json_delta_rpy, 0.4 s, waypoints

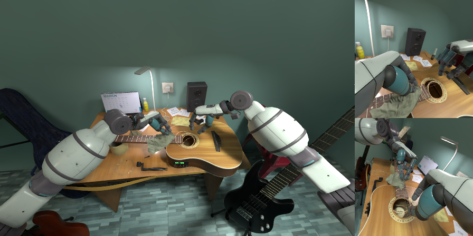R 686 -153 163, -8 30 -95, 56 80 20, 8, tips 21 38 153, 23 79 155, 9 54 93. L 694 -6 157, -15 -66 -73, -97 24 -1, 0, tips 13 -51 153, 25 -66 155, 9 -56 79. Base. Head -6 40. Camera 225 -9 637, 76 -8 -64, -10 -99 0

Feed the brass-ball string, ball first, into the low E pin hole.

{"right": {"position": {"x": 15.3, "y": 19.2, "z": 8.6}, "rotation": {"roll": 6.0, "pitch": 7.8, "yaw": -25.8}, "thumb": {"thumb_x": -0.1, "thumb_y": -0.1, "thumb_z": 0.0}, "index": {"index_x": 0.5, "index_y": -0.7, "index_z": 0.5}, "middle": {"middle_x": 0.0, "middle_y": -0.6, "middle_z": -0.2}}, "left": {"position": {"x": 0.0, "y": -0.2, "z": -0.2}, "thumb": {"thumb_x": 10.5, "thumb_y": -25.3, "thumb_z": -9.2}, "index": {"index_x": 4.0, "index_y": 24.1, "index_z": -10.4}, "middle": {"middle_x": 0.0, "middle_y": 0.5, "middle_z": -0.4}}, "head": {"pan": -0.1, "tilt": 0.0}}
